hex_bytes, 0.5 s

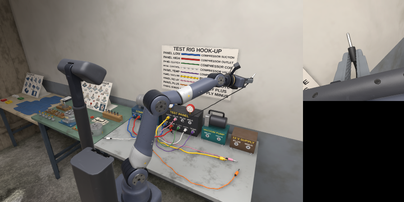R 520 320 953, 93 15 34, 35 0 -94, 13. Base. Camera 1643, -1 41 91, 100 3 0

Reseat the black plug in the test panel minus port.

87E8667CC7E681D805FFF800800800
